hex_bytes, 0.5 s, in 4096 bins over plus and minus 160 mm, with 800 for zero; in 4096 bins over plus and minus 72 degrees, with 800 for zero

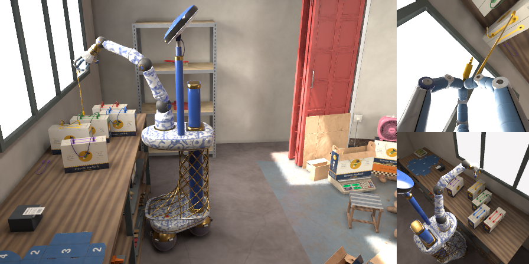R -837 464 2419, -73 68 -6, 22 16 -96, 0, tips 0 -8 133, 8 6 134, -6 2 133. Base. Camera 1039, 0 36 93, 100 1 0

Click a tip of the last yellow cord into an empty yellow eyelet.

800800800800800800FFF800800800800800800800800800800B1C800
